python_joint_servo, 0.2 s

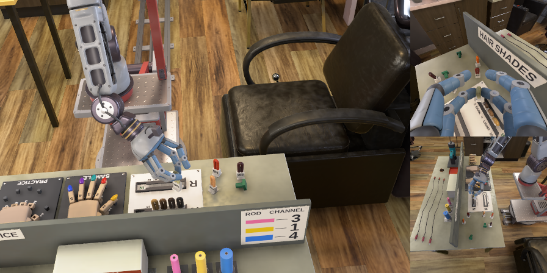R joints -11 23 125 -79 -36 132, 810 250 174, 40 66 -63, 85 -52 0, 25, tips 18 -20 147, 18 20 146, -18 9 144, -18 -10 144. Torso joints 405. Camera 1620 322 1077, -72 1 -69, 6 100 -5
arm.servo_j([-0.195, 0.399, 2.188, -1.380, -0.620, 2.310])
arm.gripper.move(0.025)
arm.move_thumb(0.018, -0.020, 0.147)
arm.move_index(0.018, 0.020, 0.146)
arm.move_middle(-0.018, 0.009, 0.144)
arm.move_ring(-0.018, -0.010, 0.144)
torso.move(0.405)

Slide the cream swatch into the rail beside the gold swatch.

arm.servo_j([-0.064, 0.441, 2.106, -1.708, -0.785, 2.389])
arm.move_thumb(0.018, -0.021, 0.146)
arm.move_index(0.018, 0.021, 0.146)
arm.move_middle(-0.018, -0.001, 0.139)
arm.move_ring(-0.018, 0.000, 0.140)
